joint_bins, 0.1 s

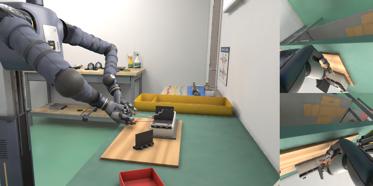R joints 54 19 -110 105 -12 -79 -22, 483 -16 48, 94 -30 -14, 12 70 -70, 9, tips 15 30 125, 15 64 126, 6 43 74, -10 40 65, -21 39 60. L joints 65 51 -114 119 0 -37 -43, 469 132 48, 93 -10 -35, 33 63 70, 0, tips 15 -37 125, 16 -56 126, 6 -44 66, -10 -42 59, -21 -40 55. Torso joints 813. Base. Camera 630 -1007 373, -11 97 -19, 99 12 1

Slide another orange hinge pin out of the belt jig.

128 129 131 133 132 126 128 23 128 128 128 128 128 128 128 128 128 128 128 128 128 128 128 128 128 128 128 128 128 128 0 128 128 128 128 128 128 128 128 128 128 128 128 128 128 128 128 128 128 128
